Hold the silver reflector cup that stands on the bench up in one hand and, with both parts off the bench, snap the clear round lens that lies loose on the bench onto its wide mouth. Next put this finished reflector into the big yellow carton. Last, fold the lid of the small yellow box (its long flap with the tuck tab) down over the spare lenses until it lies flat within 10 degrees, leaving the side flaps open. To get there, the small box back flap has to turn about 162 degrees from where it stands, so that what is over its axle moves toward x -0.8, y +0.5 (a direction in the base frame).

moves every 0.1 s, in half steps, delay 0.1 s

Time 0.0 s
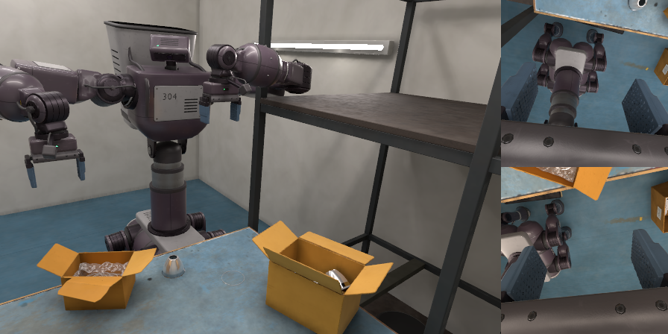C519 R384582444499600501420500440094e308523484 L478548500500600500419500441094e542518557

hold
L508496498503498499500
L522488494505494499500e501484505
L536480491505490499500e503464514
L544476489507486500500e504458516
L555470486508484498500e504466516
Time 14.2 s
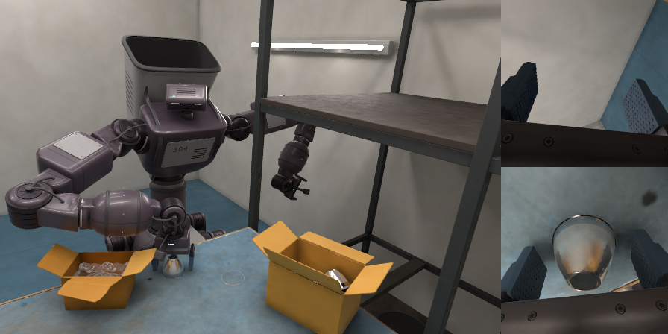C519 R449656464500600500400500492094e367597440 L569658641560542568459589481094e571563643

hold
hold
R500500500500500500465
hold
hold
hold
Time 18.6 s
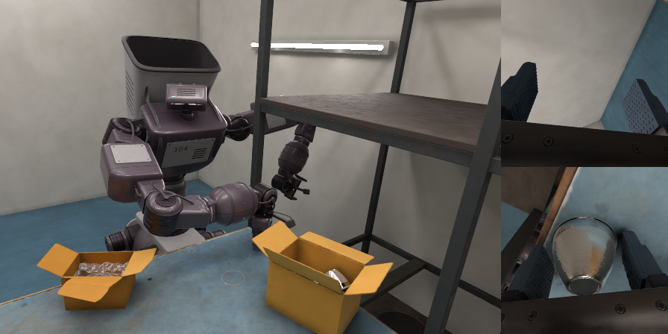C519 R517656505500600500477500403082e445605456 L569658641560542568459589481094e571563643

hold
hold
hold
R496486495500496500500 L504506470497502505500
R492470490500490500500 L509512438492504509500
R487456483498484499500 L512514405489506514500
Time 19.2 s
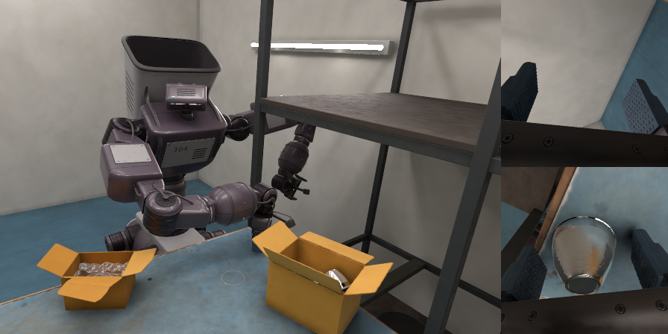C519 R516656505500600500477500403094e445605456 L570658639560543568458589481094e571564642

R483454481500480500500 L513514392488506516500
R481452477500478500500 L515510381487508518500
R482456475500478500500 L515504378486508520500
R481462473500476500500 L515496378485508521500
R481468470500476500500e478468475 L513492377483508520500
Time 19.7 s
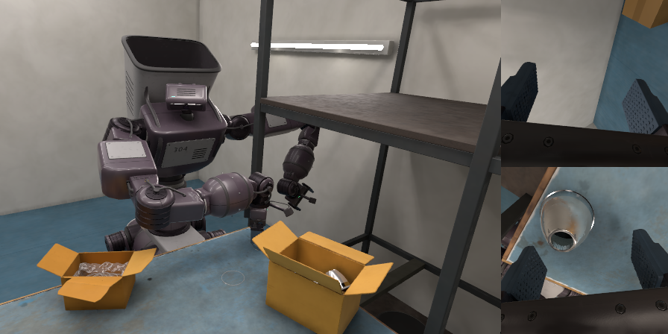C519 R512644500501600500494500400094e441598450 L573660612556558559444579475094e574570637

R480474467500476500500 L510486378483508520500
R481478465500474500500 L506480380483508520500
R479484464500474500500 L501474382483510520500
R480490460500474500500 L494470382482510522500
R479496457499472502500 L486468382481510524500
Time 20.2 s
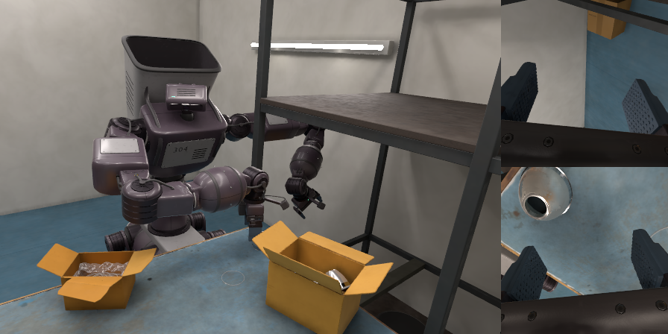C519 R507638492501600500516500401094e434592445 L574656582548575546429564470094e577574629

R478500454499472502500 L480464385483510525500
R478504454500472500500 L469462388481510524500
R478508452500472500500 L458462391482508522500
R479512450500472500500 L446466395482508522500
R480514448498474499500 L437468399484510523500
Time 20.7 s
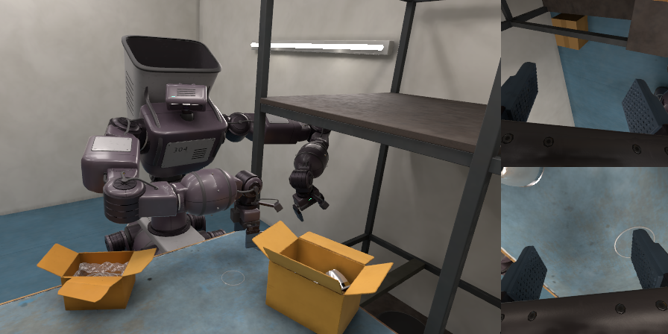C519 R502638481500600501540500408094e425590440 L568647553534589529416543468094e580580618

R481514449498474499500 L426470405482510522500
R480514451500474500500 L418474411482508522500
R480514451500476500500 L408480420483508520500
R481514454500478500500 L402486425486508520500e493540421
R484512456498480499500 L397492431486508520500e488542418
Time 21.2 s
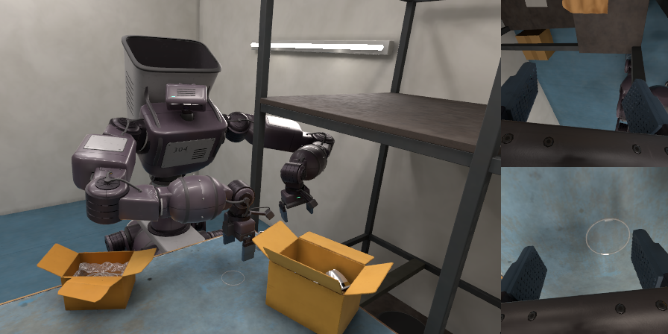C519 R497642468500600501560500420094e416589437 L549640530518597514407521470094e581590600

R485510459499480502500 L398496437487506518500
R487510464499482502500 L404500447488506516500
R488508469500486500500 L416502457490506513500
R490504478500490500500 L434502470492504509500
R493502484500492500500e492490498 L451504477494502506500
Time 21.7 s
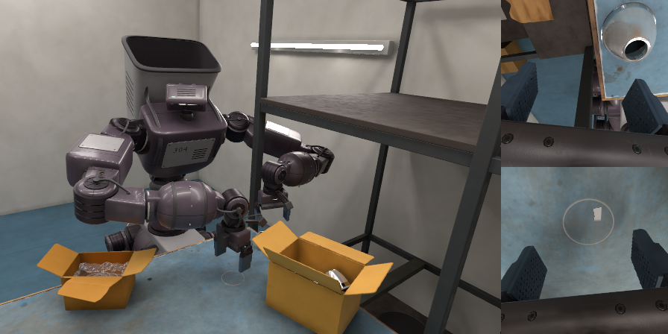C519 R493644458500600500572500430094e410589436 L524638515504600503403505475094e577601581

R497502489 L465504484497502505500
R498502492500496500500 L472502488498502503500
L484500492
R499500497
L500502500
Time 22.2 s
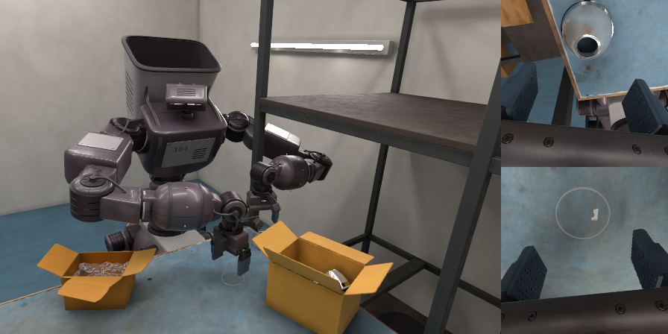C519 R492645455500600500575500434094e408587435 L515639511500600500403500476094e574604574

hold
hold
R506516506498492499500 L506520485499492502500
R511532513498486499500 L512540472499484502500
R512546514500486500500 L513556470500482500500
R509544508500490500500 L510554476500488500500
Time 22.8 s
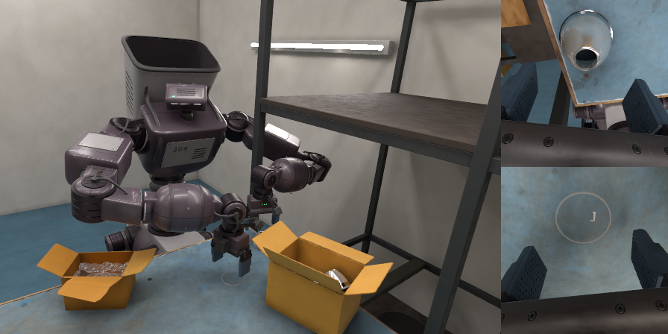C519 R493648457501600500578499437094e409589436 L516643509500600500404500471094e573607574

R504536505 L505544487498494499500
R502528504500496500500 L501534494498496499500
R502520501 L499526497
R500516500 L501520498
R500512500 L501516498
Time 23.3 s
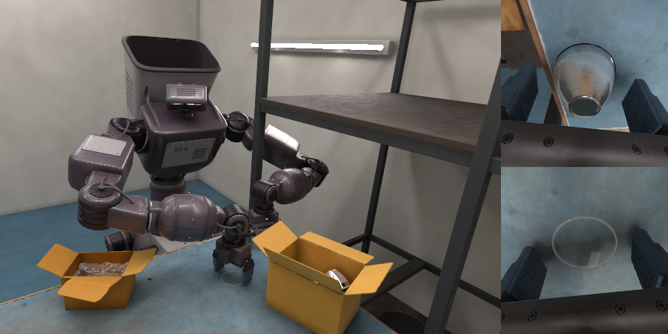C519 R494656458500600500581500442094e412594437 L517653505500600500406500465094e571612574

R500512500 L500514500
hold
hold
hold
R500502500498500499467 L501500498500500500465
hold
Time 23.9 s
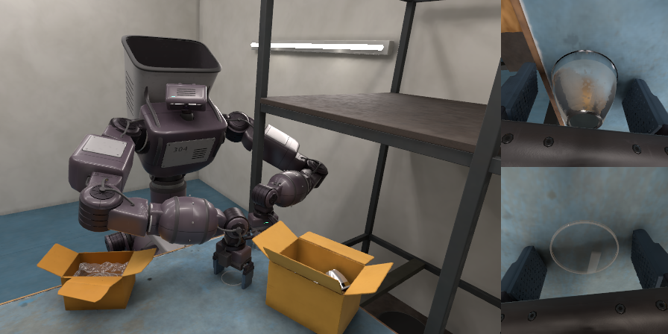C519 R494658458500600500581500442094e412595438 L517656505500600500406500465094e570613574

hold
hold
L500500500
hold
hold
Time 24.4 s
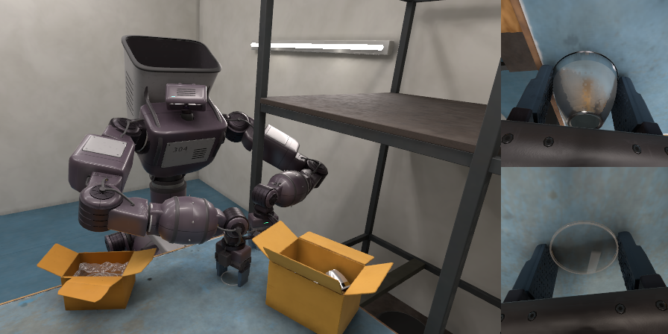C519 R494658458500600500581500442068e412595438 L517656505500600500406500465063e570613574

R500502500500500500491 L500500500500500500494
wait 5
R507482509497494493500 L504492500500498512500
R512462519492488486500 L511484502503496523500
R520438528489482479500 L514474504504494533500
R523430532487478476500e498464492 L514470504504492537500
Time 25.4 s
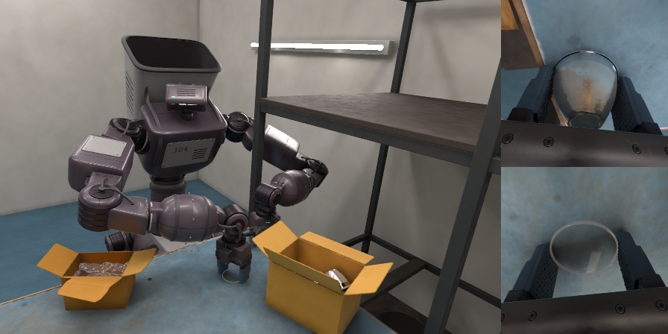C519 R495655459504600497583495445067e411593437 L518655505493600500407493464063e571612576

R524428533485474475500 L515468502501492540500
R523432532485474475500 L516468500503492541500
R523434532488474474500 L514466499503492541500
R524436530486476473500 L513466498503492541500
R525440529486474473500 L512466500503492541500
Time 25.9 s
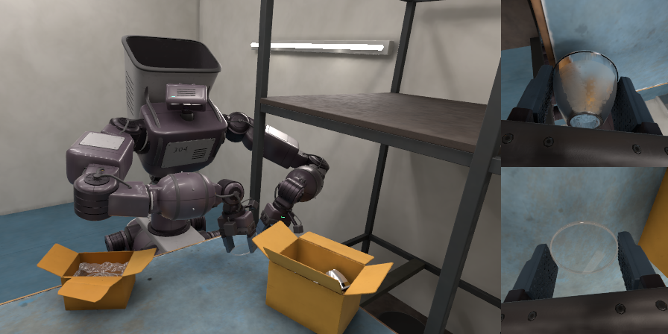C519 R501638467527596489589470465067e411586435 L522646505460591501417464457063e574611585

R523442528483474474500 L513464498503492541500
R524444526484474472500 L512462496503492541500
R524444526484474472500 L513460494503492541500
R524448526486474473500 L513458494504492540500
R524450526486474473500 L513458494504492540500
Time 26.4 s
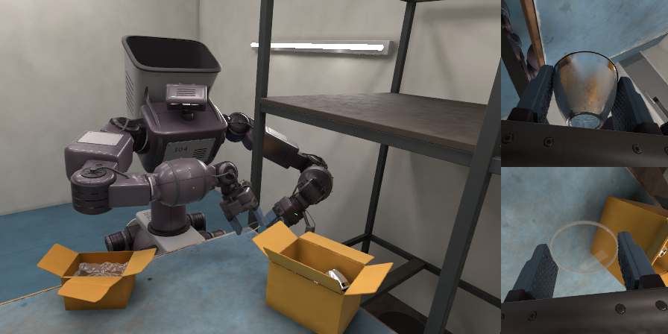C519 R507623474552584485584447491067e410582435 L525637505430571500438439451063e573613590

R524452526484474472500 L511456493503492541500
R525454524484474472500 L511454493503492541500
R523454523484472472500 L512452491501492540500
R524456522484472472500 L513450489501492540500
R526458523484474472500e498494499 L513448487503492541500
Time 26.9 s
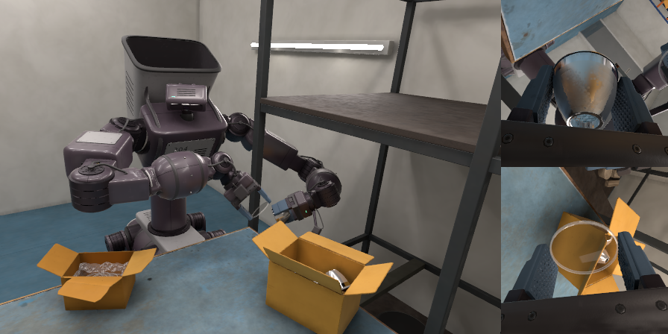C519 R514611481573567490568429517067e410580435 L528625503410542496466423445063e572617591

R525460524484474472500 L514446485503492541500
R525458524484474472500 L514444485503492541500
R526460523484474472500 L514440485503492541500
R529460522486474473500 L513434482503494541500
R528462524486474473500 L517432480503492541500
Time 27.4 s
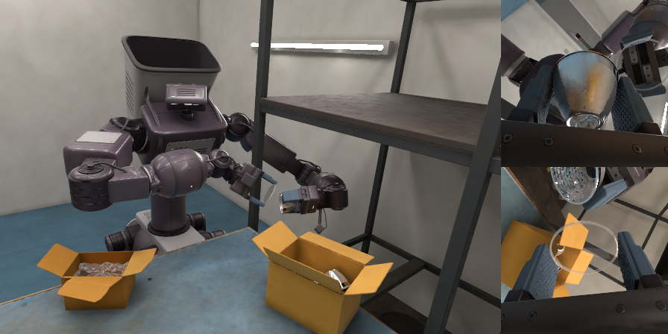C519 R520600486588547500543419541067e410580435 L532611499401508490499419442063e569622589

R526462523487476476500 L515430479502492539500
R524466522487478478500 L514434480503492534500
R521472515490484482500 L512446484501494529500
R514482511494488487500 L510462487502496520500
R508490507497494493500 L504480493500498512500e500500496
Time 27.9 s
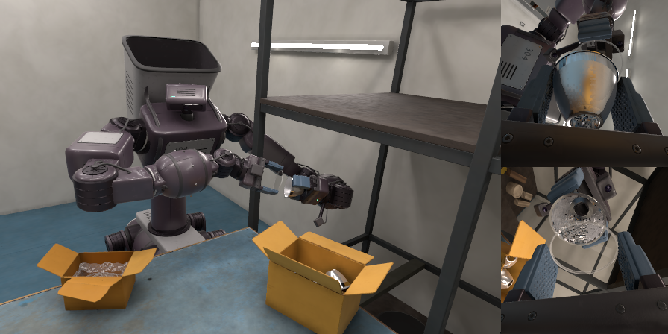C519 R527591492595529514517419556067e412581435 L536595495404478484527424441063e566625585

hold
hold
hold
hold
R505504499 L497498501
R508506498 L493496500
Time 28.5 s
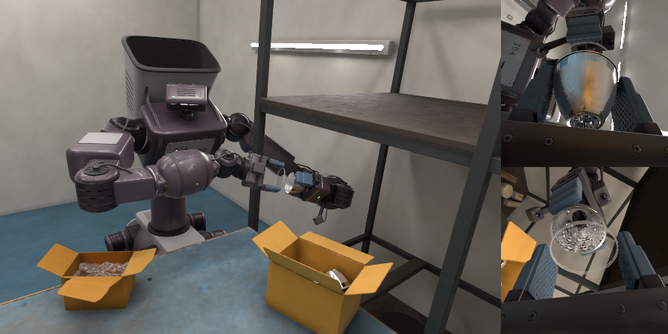C519 R528590492595527516513419558067e413581435 L536592494405473484532426441063e566625585

R512508500 L488494500
R511506502 L487494499
R511504502 L488494500
R509504501 L489496498
R511504502 L489498498
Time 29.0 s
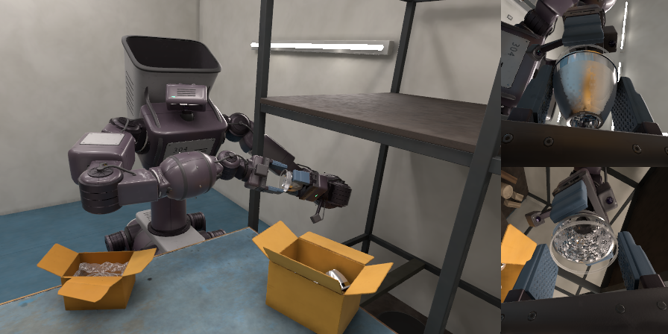C519 R530592493595527516513419558067e415582436 L534591494405473484532426441063e566626585

R511504502 L490498497
R511502502 L491498499
R512502503 L485496498
R517504503 L480494498
R521506503 L477494496
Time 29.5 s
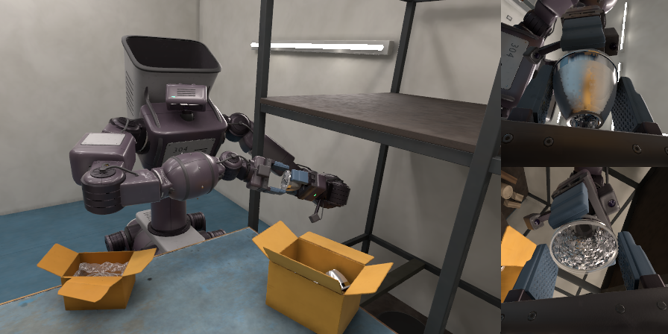C519 R531592493595527516513419558067e416582436 L533591494405473483532426441063e565626585

R523508504 L473492495
R526508506 L468492495
hold
hold
L472492497
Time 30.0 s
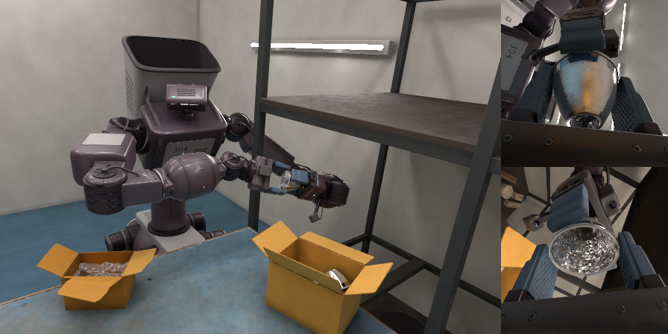C519 R532592493595527516513419558067e417582436 L532590493405473482532426441063e565626585

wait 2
R517504503 L479494497
R511504502 L483496497
R504502500 L489498498
R500500500 L496500500
R497498501 L502500501
R496498500 L503500502
L504502500
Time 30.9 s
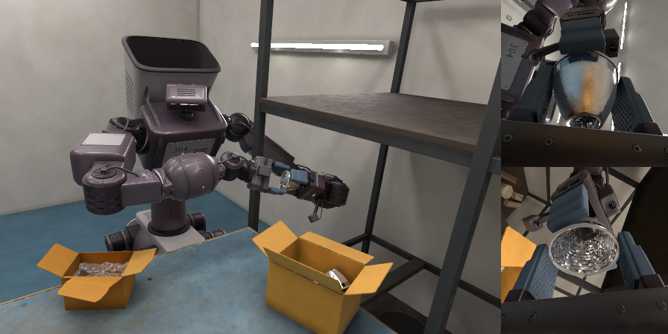C519 R532592493595527516513419558067e417583436 L532590493405473484532426441063e565626584

L504502500
hold
hold
L504502500501500498531
hold
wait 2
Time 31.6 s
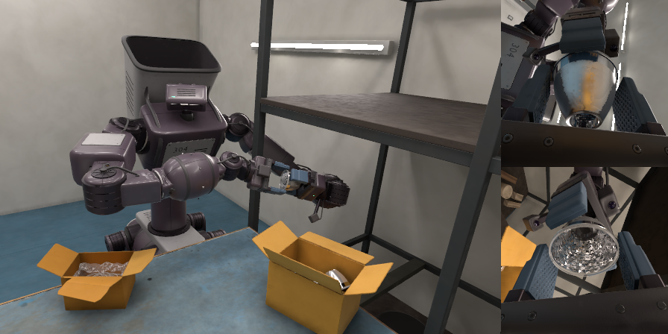C519 R532592493595527516513419558067e416582436 L533591493405473484531426441076e565626584

hold
hold
R503500488500502504500 L508496507
R508502467502508513500 L522490518
R515502439501514522500 L536484529
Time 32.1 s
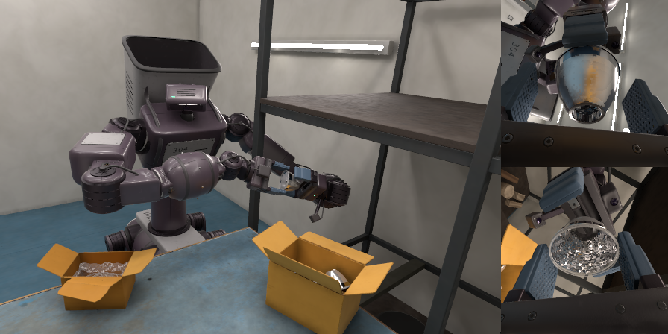C519 R532592491595529515515420558067e416582436 L534590494405473484531426441094e565626585

R524502417503518530500 L545482534502498501500
R531506397503520534500 L546482532502496501500e516480533
R535512391505520535500 L539484528502496501500
R535526391503520534500 L530488520500496500500
R533542394502520536500 L520492514500496500500
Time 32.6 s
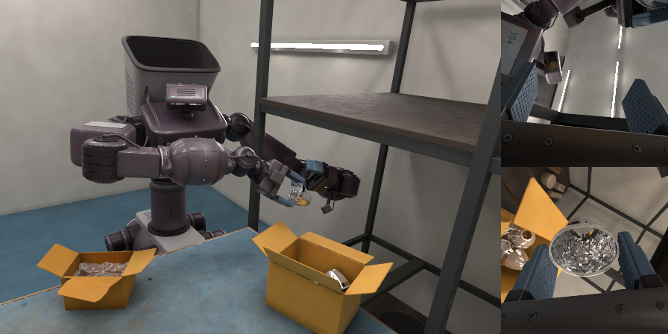C519 R538594468585552502544426551067e418563436 L544586502406473481533426441094e569622592

R530558404502522536500 L514494508501496498500
R525568415503522534500 L509496505503496499500
R518572427504520533500
R514574438503516530500
R510570448502516527500 L503500499500498500500
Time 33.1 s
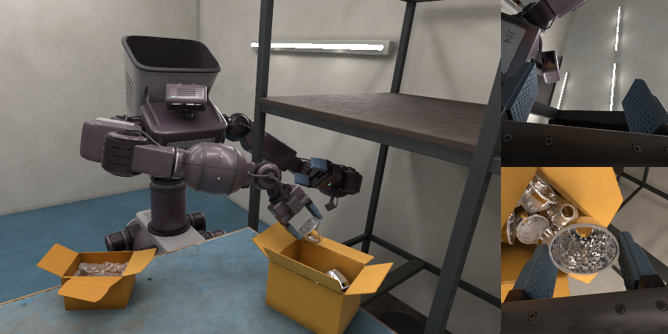C519 R545610446565575491572442539067e428560440 L546585503406474478534427441094e570621595

R509568454502516524500
R506562459501514522500 L500498500500498500500
R503556467500510519500
R503542476501508514500 L500500500500498500500
R502530485501506510500
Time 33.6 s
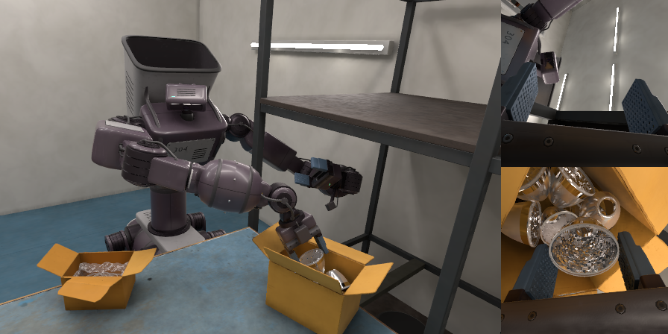C519 R546625436548586486585457529067e438567444 L547585503406474477535427441094e570621595

R500522488500506507500e515504509
R501518491500504507500
R501512494500502504516
hold
hold
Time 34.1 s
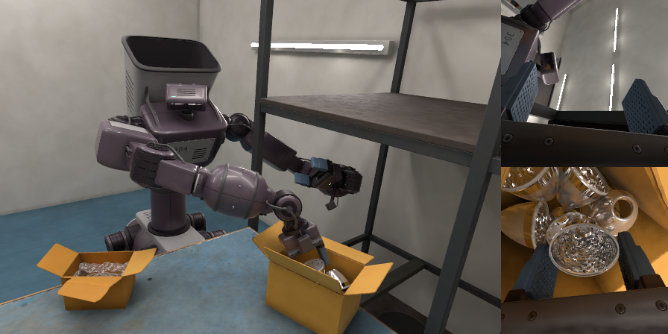C519 R547630433543589485589462526067e443569446 L547585503407474476535427442094e570621596

R501498498
R500498500
hold
hold
hold
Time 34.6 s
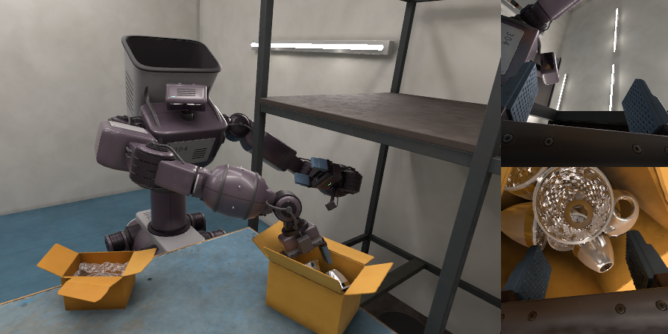C519 R546630433543589485589462526083e442569446 L547585503407474476535427442094e570621596

R496476507502504501500
R490448513504510505460
R479422515508514507460
R467418516511518509460e479442492
R450420505513522510460
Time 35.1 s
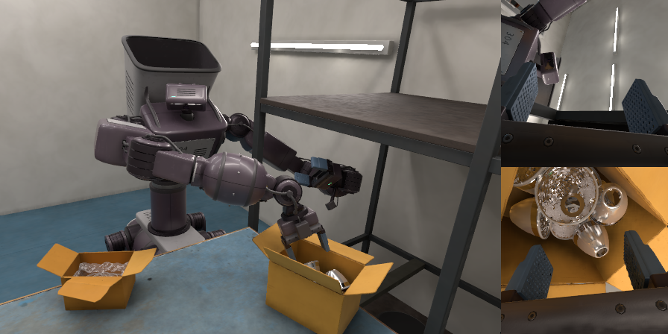C519 R544619436539591485591464518072e441564446 L547585503407474476535427442094e570621596

R438424498515526514460
R421434488517530515460
R414444481519532516463
R405462471519532516500e437466481
R403472468519532516500
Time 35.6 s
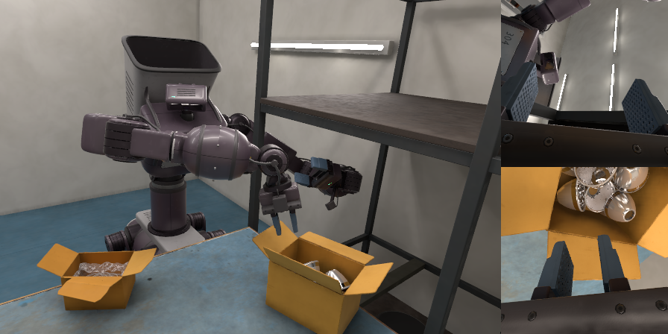C519 R526603434525596490596474491023e429552442 L547585503407474476535427442094e570621596

R400480464518532517500
R399488463519532518500
R397498457520532517500e432494485
R396504456519534516500e428494487
R394508455519534516500e430498488
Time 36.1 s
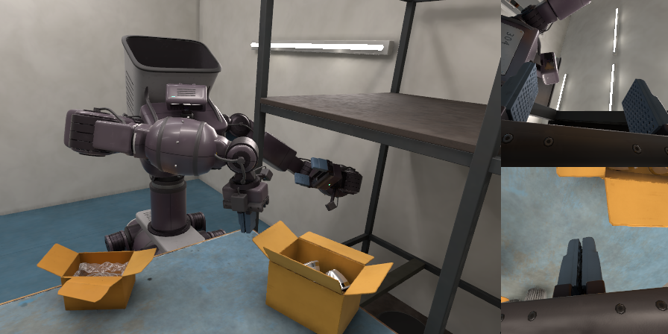C519 R501599424510599501592491462002e412547437 L547585503407474476536427441094e570621596

R396512456518532517500e433504491
R396520452518532517500e437508493
R398520453519532516500e438508495
R397520455517532515500e441510497
R397528455519532516500e445514498
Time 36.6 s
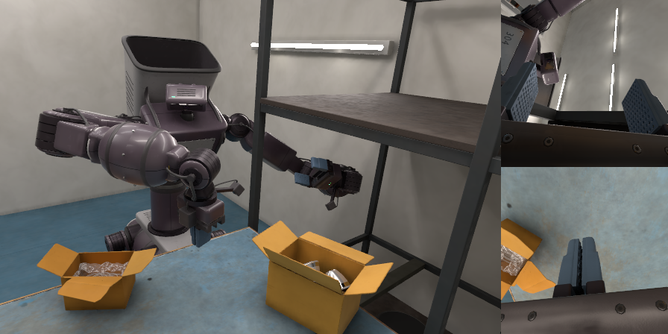C519 R475602414499599515577510437002e395548435 L547585503406474476535427442094e570621596

R400534452519532516500e452516499
R399536454519532516500e456518499
R403534456516530516500e460516501
R402540458516530516500e465520500
R405546457519532516500e470524499
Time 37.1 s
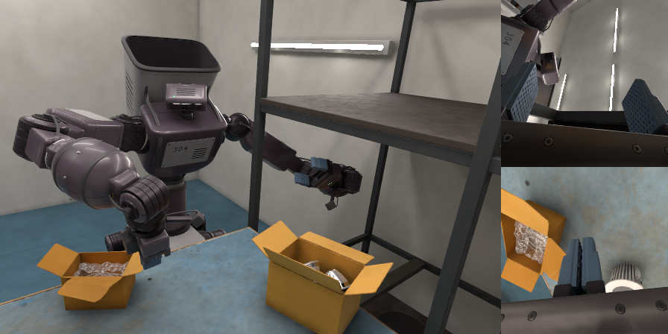C519 R449611402492595531555530422002e383552435 L547585503406474476535427442094e570621596

R406548458519532516500e474526501
R409550462518532517500e484526500
R415550468516530516500
R426550472515528514500
R439546477513524510500
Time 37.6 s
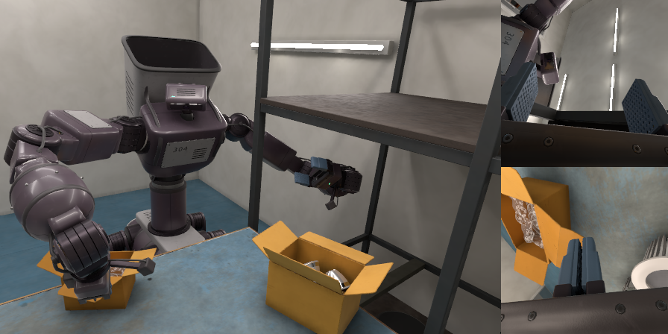C519 R426623393491587548527548417002e377558435 L547585503406474476535427442094e570621596

R456536483509518508500
R466526491508514507500
R476520493506510506500
R482518494504506505500
R492510498
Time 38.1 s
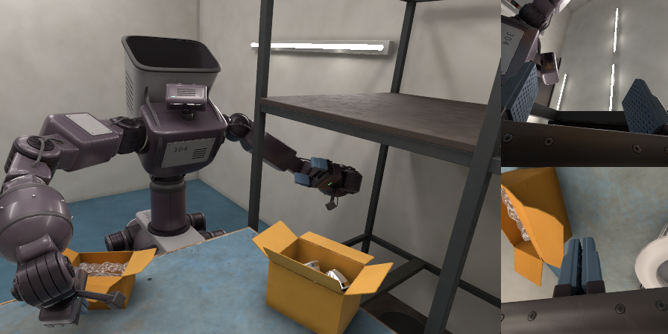C519 R417631390493583555512556418002e377565434 L547585503407474476535427442094e570621596

hold
hold
hold
hold
R497512501500502500500
R495522504
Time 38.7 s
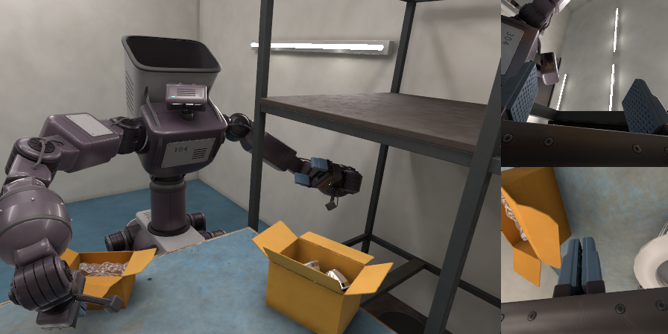C519 R416632390492583556511556418002e377566434 L547585503407474476535427442094e570621596

R495526513
R498520522
R498512534
R498504538e470480508
R497494533
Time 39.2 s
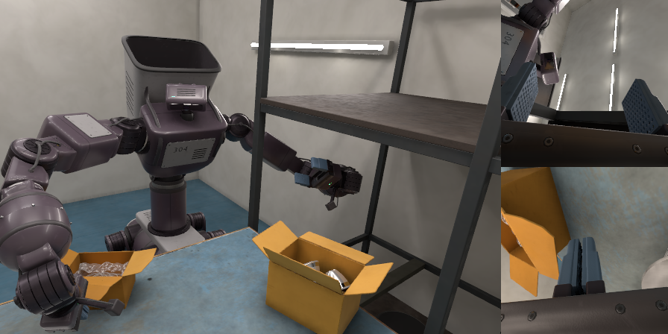C519 R415636394493583556511556418002e373566435 L547585503407474476535427442094e570621596

R497482524
R499466518498500499500
R500452516496500500500
R499442521491502499500
R500440531485502498500
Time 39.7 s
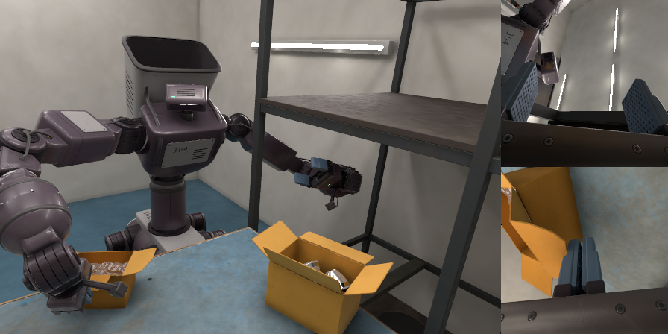C519 R415631400493583555511555417002e366560437 L547585503407474476535427442094e570621596

R498446543480502498500
R499452553480502498500
R497466559480502498500
R498480562480502498500
R496494561480502498500
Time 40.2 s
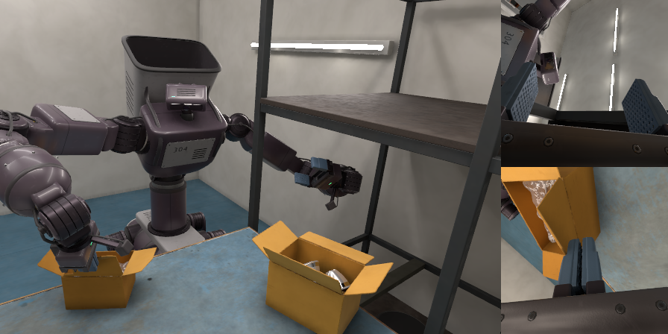C519 R415618411495591541510541409002e352552445 L547585503407474476535427442094e570621596

R497506559481502496500
R498520555481500496500
R498532550482500499500
R499536537482502499500
R499536525485502498500
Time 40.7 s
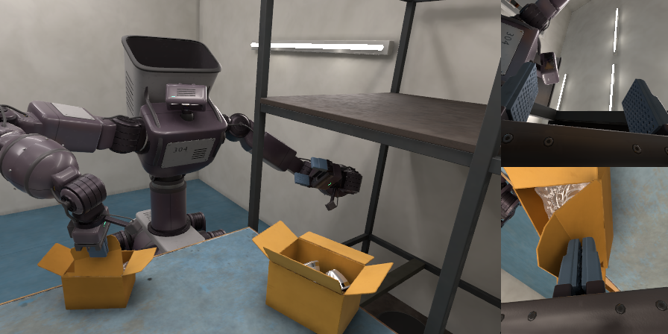C519 R414621426497597525510525404002e342550451 L547585503407474476535427442094e570621596

R500530516485502498500
R499526509487502499500
R500520504489502498500
R501516503491500499500
R502512501
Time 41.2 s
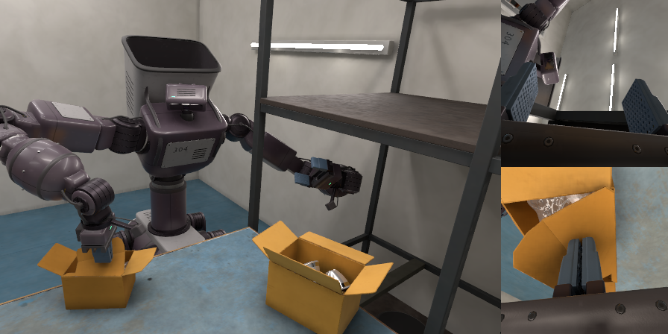C519 R414628430499599512508512401002e339550453 L547585503407474476535427442094e570621596

R502508501496500500500
R500508500
R500508500
R501508498498500499500
R501506498
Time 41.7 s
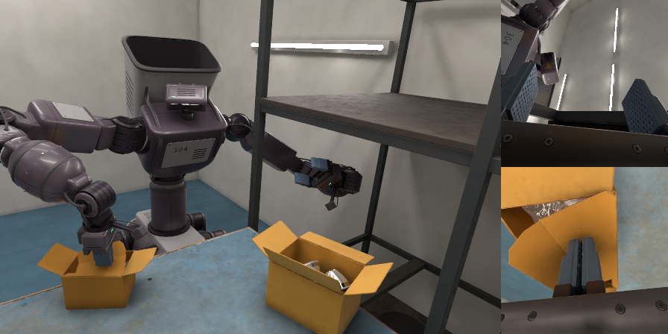C519 R414630430499600509509509401002e339550453 L547585503407474476535427442094e570621596

R498506499
R499506502
R500508500497500501500
R500508500
R500510500
